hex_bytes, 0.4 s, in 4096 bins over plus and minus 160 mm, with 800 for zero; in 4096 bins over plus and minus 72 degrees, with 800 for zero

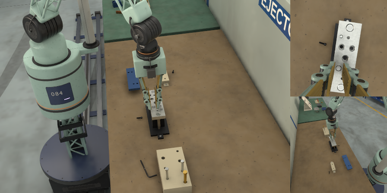R -36 959 1155, 2 100 0, 99 -2 11, 20. Base. Camera 1944, -5 62 78, 100 7 0

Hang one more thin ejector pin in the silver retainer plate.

7D480F75A80A802800DEE800800800
